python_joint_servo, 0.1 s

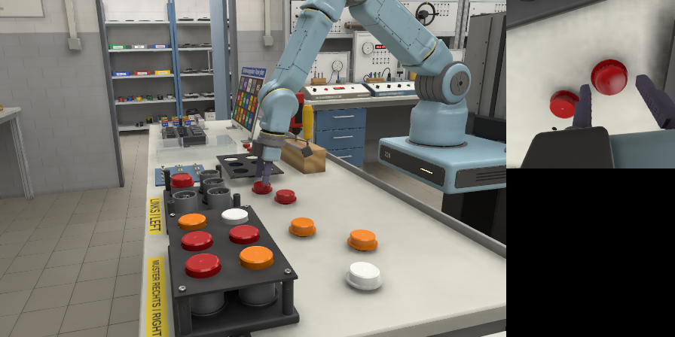R joints -8 48 1 103 -14 22 10, 605 80 43, 18 0 -98, 1 -100 0, 55. Torso joints 523. Base. Camera 831 952 335, -21 -94 -28, -97 23 -3
arm.servo_j([-0.139, 0.836, 0.024, 1.803, -0.236, 0.378, 0.176])
arm.gripper.move(0.055)
torso.move(0.523)
base.move(0.000, 0.000, 0.000)

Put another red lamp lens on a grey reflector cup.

arm.servo_j([-0.139, 0.866, 0.020, 1.802, -0.230, 0.346, 0.186])
